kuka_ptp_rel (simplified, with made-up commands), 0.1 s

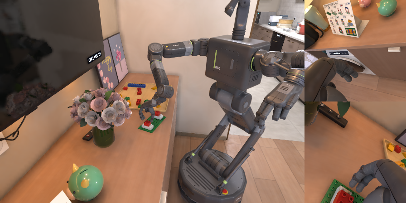R joints 90 21 -117 93 -120 89 -39, 500 -155 64, 2 1 -100, 49 -87 0, 39, tips 15 18 124, 24 73 125, 6 72 125, -10 42 57, -22 41 52. L joints 57 103 -38 124 90 -66 28, 360 420 327, 0 0 -100, -100 0 0, 77, tips 15 0 124, 24 -93 126, 6 -93 125, -10 -40 66, -21 -39 60. Torso joints 298. Base. Camera 983 671 692, -47 -75 -47, -84 54 0

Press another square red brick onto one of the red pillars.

R: PTP_REL {A1 1.49, A2 3.87, A3 -0.73, A4 4.04, A5 -1.10, A6 -0.41, A7 -0.80}
R: GRIP(45.5)
R: SET_ring({ring_x 0.1, ring_y 0.4, ring_z -1.1})
R: SET_little({little_x 0.9, little_y -1.3, little_z 4.0})
L: GRIP(77.2)
